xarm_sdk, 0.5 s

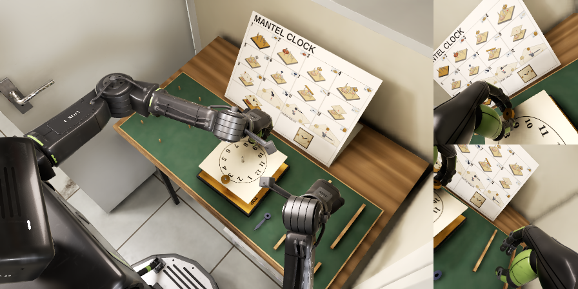R 499 -257 132, 0 0 -100, 100 0 0, 29, tips 14 25 124, 24 68 125, 6 68 125, -10 40 66, -21 39 60. L 569 -26 112, 0 1 -100, -100 -9 0, 17, tips 16 -32 124, 24 -64 125, 6 -64 125, -10 -43 56, -22 -42 51. Base. Camera 153 -343 1007, 32 39 -87, 68 -73 -8
right.set_servo_cartesian([498.5, -256.8, 132.3, 179.9, 0.2, 90.3])
right.set_gripper_position(254)
right.move_thumb(14.4, 24.6, 124.5)
right.move_index(24.0, 68.3, 124.9)
right.move_middle(6.0, 68.4, 125.3)
right.move_ring(-9.9, 40.5, 66.1)
right.move_little(-21.3, 38.9, 59.6)
left.set_servo_cartesian([569.4, -25.6, 111.8, -179.7, 0.4, -85.1])
left.set_gripper_position(152)
left.move_thumb(15.5, -31.8, 123.8)
left.move_index(24.0, -63.5, 124.6)
left.move_middle(6.3, -64.4, 124.8)
left.move_ring(-9.7, -42.6, 55.8)
left.move_little(-22.0, -42.2, 50.7)
base.move(0.0, 0.0, 0.0)

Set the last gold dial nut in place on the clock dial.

right.set_servo_cartesian([498.7, -256.9, 132.2, 179.9, 0.2, 90.3])
right.set_gripper_position(251)
right.move_thumb(14.6, 24.7, 124.5)
right.move_index(23.6, 68.5, 124.9)
right.move_middle(6.0, 68.4, 125.1)
right.move_ring(-10.0, 40.6, 65.9)
right.move_little(-21.0, 38.8, 59.6)
left.set_servo_cartesian([569.9, -25.9, 109.6, -179.7, 0.5, -85.1])
left.set_gripper_position(16)
left.move_thumb(16.4, -42.6, 121.1)
left.move_index(23.1, -59.4, 124.6)
left.move_middle(5.5, -57.3, 122.9)
left.move_ring(-9.8, -42.7, 55.7)
left.move_little(-21.6, -41.8, 51.0)
